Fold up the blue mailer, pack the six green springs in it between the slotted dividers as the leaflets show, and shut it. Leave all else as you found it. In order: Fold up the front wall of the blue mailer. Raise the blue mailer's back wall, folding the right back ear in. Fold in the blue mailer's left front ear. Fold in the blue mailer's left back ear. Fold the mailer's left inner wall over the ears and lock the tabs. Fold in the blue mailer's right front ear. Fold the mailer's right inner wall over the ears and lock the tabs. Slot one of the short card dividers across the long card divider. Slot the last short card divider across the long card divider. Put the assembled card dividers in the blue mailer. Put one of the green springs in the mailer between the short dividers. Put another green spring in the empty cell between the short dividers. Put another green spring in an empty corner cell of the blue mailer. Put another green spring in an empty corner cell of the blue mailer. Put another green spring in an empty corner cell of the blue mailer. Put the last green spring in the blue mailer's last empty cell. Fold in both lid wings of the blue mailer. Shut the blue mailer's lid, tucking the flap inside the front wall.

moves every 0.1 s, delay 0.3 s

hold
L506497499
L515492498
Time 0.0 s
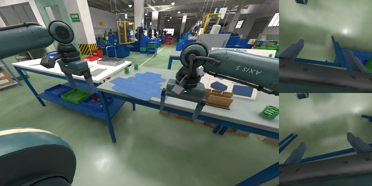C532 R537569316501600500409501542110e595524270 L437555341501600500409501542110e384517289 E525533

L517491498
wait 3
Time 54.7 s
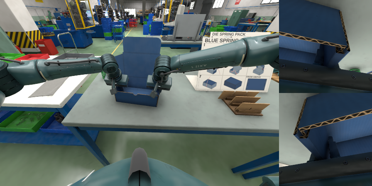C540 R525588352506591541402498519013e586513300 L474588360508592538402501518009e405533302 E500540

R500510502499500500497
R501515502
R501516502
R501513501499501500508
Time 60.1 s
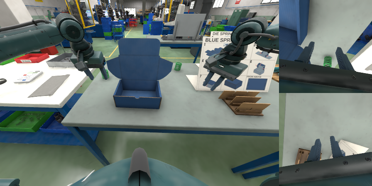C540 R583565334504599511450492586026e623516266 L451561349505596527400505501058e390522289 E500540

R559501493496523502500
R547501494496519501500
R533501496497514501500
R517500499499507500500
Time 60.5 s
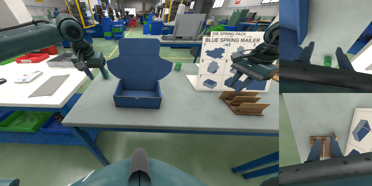C540 R608565331502600504485496599026e628522257 L452561349505596527400505502058e390522289 E500540

hold
hold
R499500500
R500502500
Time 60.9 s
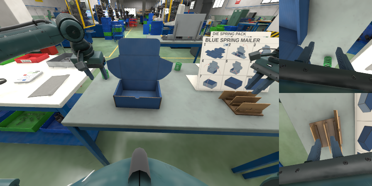C540 R623566329500600500507500600026e629525255 L451561349505596527400505501058e390522289 E500540

R500511501
R499521502
R500525501499501501500e501504499
R500525501e501504498
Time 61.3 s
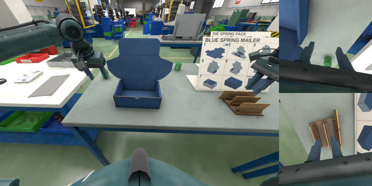C540 R623566329501600500506500600026e629525255 L452561349505596527400505501058e390522289 E500540

R500523501e501505499
R500522500e502508498
R500513500 L500500500
hold
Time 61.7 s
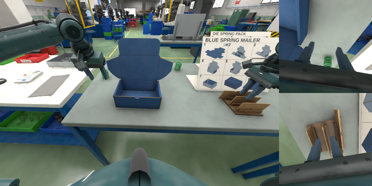C540 R623575330500600500507500600026e630527255 L452561349505596527400505502058e390522289 E500540

R500500500
hold
hold
hold
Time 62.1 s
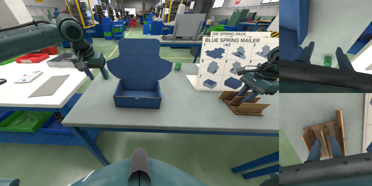C540 R623582330500600500507500600026e630529254 L452561349505596527400505502058e390522289 E500540

R500499499
R500498499
hold
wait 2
R500500500500500500474
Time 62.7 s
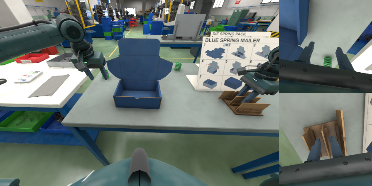C540 R623581329500600500507500600026e630529254 L452561349505596527400505502058e390522289 E500540

hold
hold
hold
hold
hold
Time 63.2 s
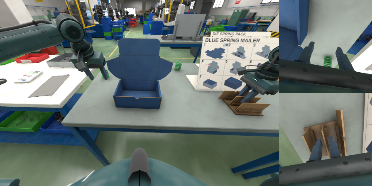C540 R623581329500600500507500600014e630529254 L451561349505596527400505501058e390522289 E500540

hold
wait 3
R500492500
R500476500
R501464502501504500500
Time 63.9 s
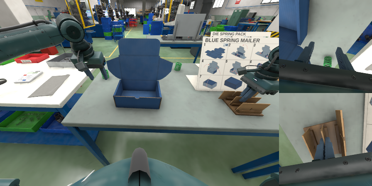C540 R623581329500600500507500600002e630529254 L452561349505596527400505502058e390522289 E500540

R504463505500514500500
R508472509500526500500
R512487513499538500500e492487512
R514497516499546500500
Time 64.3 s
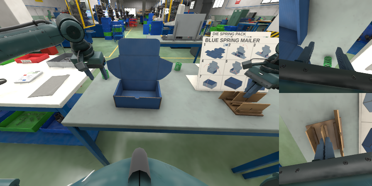C540 R623573330500600500509500600002e630527255 L452561349505596527400505502058e390522289 E500540

R515500517500549500500
R516500517500549500500
R516500517500549500500
R515501517500547500500
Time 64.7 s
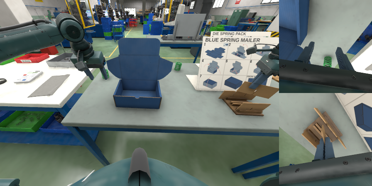C540 R628565335500600500557500582002e627521260 L451561349505596527400505501058e390522289 E500540

R513503515500544500500
R511503512500534500500
R506502506500517499500
R501500502500505499500
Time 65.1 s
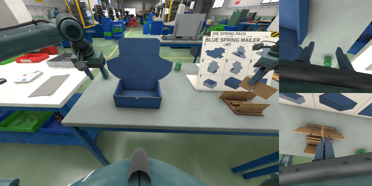C540 R635565342500600500597500524002e623520268 L452561349505596527400505501058e390522289 E500540

R500500500
hold
R500502499
R498505498e502498497
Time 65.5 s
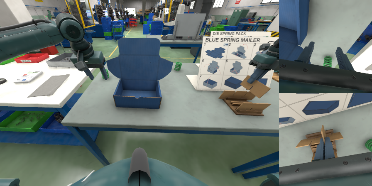C540 R637566345501600500600499493002e621520272 L452561349505596527400505502058e390522289 E500540

R498508499
R499509499
R500508500
R500504500500501500500
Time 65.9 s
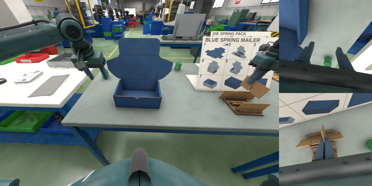C540 R637567345501600500600499493002e621520271 L452561349505596527400505502058e390522289 E500540

hold
hold
hold
R500507500
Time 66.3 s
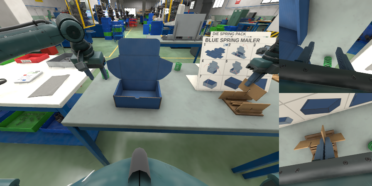C540 R637570345501600500600499492002e621521271 L452561349505596527400505502058e390522289 E500540

R500515500
R501519500
R501518500
R500511500
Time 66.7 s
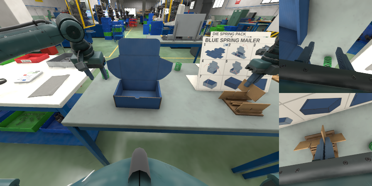C540 R637572344501600500600499492002e622521271 L452561349505596527400505502058e390522289 E500540

hold
hold
R500501500500500501524
hold
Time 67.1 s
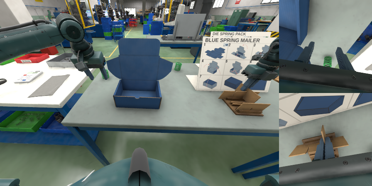C540 R637578345501600500600499492002e623524270 L452561349505596527400505502058e390522289 E500540

hold
hold
hold
hold
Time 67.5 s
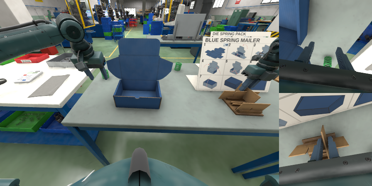C540 R637578344500600500600500492019e623524270 L451561349505596527400505502058e390522289 E500540

hold
hold
R500492500
R499478499500499500500
R496471494500490500500
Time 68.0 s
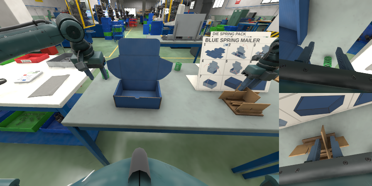C540 R637578344500600500600500492026e623524270 L452561349505596527400505501058e390522289 E500540

R491476486500475499500
R488486478500462499500
R485494474500455500500
R484497472500452500500e513507472
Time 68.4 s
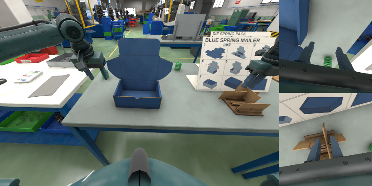C540 R636570344500600500600500498026e622521269 L452561349505596527400505501058e390522289 E500540

R484498471500450500500e512509472
R484498472500451500500e510510476
R483498472500451500500
R485498475500456500500
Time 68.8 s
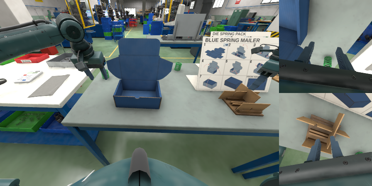C540 R630566333501600500582499557026e628523258 L451561349505596527400505502058e390522289 E500540

R489498480500466500500
R493499488499479500500
R497500495499491500500
hold
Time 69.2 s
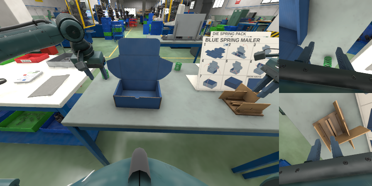C540 R624565322501600501527499596026e632528248 L452561349505596527400505502058e390522289 E500540

hold
hold
R502511500500499500500
R503523500
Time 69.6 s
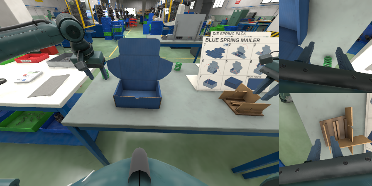C540 R622565318501600500508500600026e632530246 L452561349505596527400505502058e390522289 E500540

R504530500
R502530500
R501528500
R500525500
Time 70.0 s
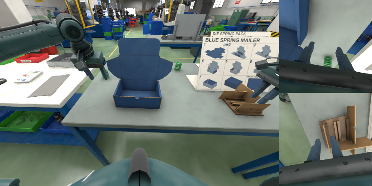C540 R623571319501600500507500600026e633532245 L452561349505596527400505502058e390522289 E500540

R500515500
hold
hold
hold
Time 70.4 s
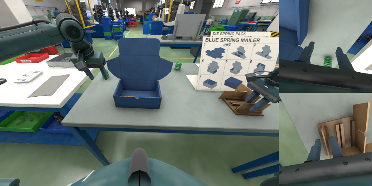C540 R623583318500600500506500600026e633535244 L452561349505596527400505502058e390522289 E500540

R500500500500500500474
hold
hold
hold
hold
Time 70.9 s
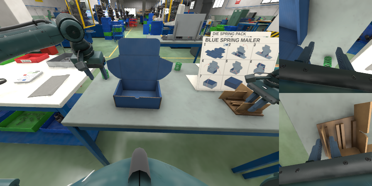C540 R623583318500600500507500600017e633535244 L452561349505596527400505502058e390522289 E500540

hold
hold
hold
hold
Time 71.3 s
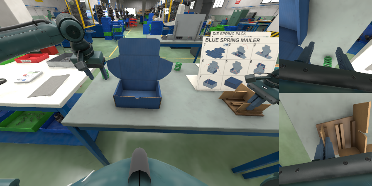C540 R623583318500600500507500600002e633535244 L452561349505596527400505502058e390522289 E500540

hold
R500491500
R500475500
R500460502500502500500
R500454504500506500500e496481510
R500463510500517500500
R500478519500532501500
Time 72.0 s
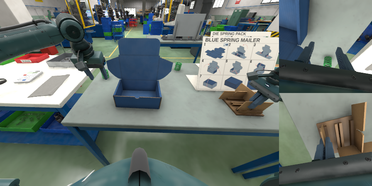C540 R623578318500600500507500600002e633535244 L451561349505596527400505502058e390522289 E500540

R500493526499543501500
R501499529499547500500
R500499529500548500500
R500500529500549500500
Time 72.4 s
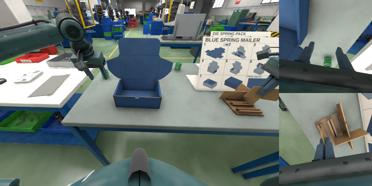C540 R623563323500600500532500595002e631527250 L452561349505596527400505501058e391522289 E500540

R501500528500548500500e486486524
R501501529500548500500
R500504524501540500500
R500513515500526500500
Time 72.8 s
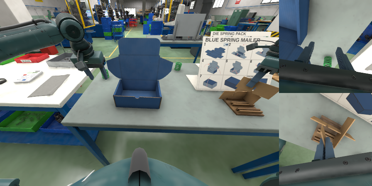C540 R623563335500600500586500551002e626521261 L452561349505596528400505501058e390522289 E500540

R501514507500512500500
R501508502500505500500
hold
R500500500
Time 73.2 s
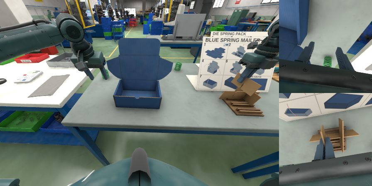C540 R624565345500600500600500498002e621518270 L452561349505596527400505502058e391522289 E500540

hold
R499501500
R497501499
R496503499
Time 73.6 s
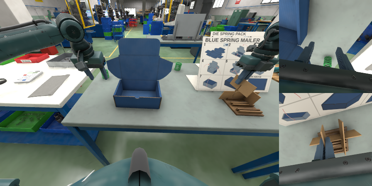C540 R624567346500600500600500493002e621519270 L452561349505596527400505502058e390522289 E500540

R498506500
R500506500
hold
R500501500
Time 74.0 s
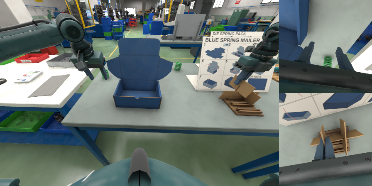C540 R623568345500600500600500493002e621519270 L451561349505596527400505501058e390522289 E500540

hold
hold
R500507500
R500515500
R500520500
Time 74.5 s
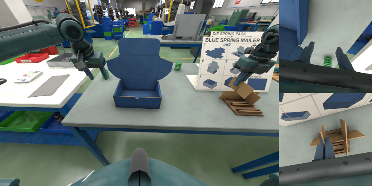C540 R623570345500600500600500493002e622520270 L452561349505596527400505501058e390522289 E500540

R500518500
R500511500
hold
hold
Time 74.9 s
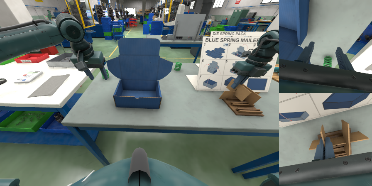C540 R623575345500600500600500494002e622521270 L451561349505596527400505502058e390522289 E500540

R501501501
hold
hold
hold
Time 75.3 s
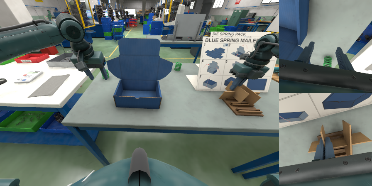C540 R623577345500600500600500494002e622522270 L452561349505596528400505502058e391522289 E500540

R500500500
hold
hold
hold
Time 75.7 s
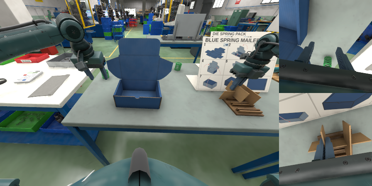C540 R623576345500600500600500494002e622522270 L451561349505596527400505501058e390522289 E500540

R500500500500500500523
hold
hold
hold
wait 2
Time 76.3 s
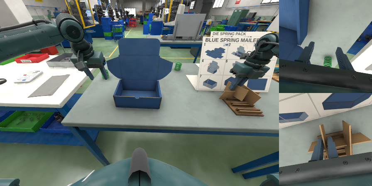C540 R623576345500600500600500494017e622522270 L452561349505596527400505502058e390522289 E500540

hold
hold
hold
R500493500
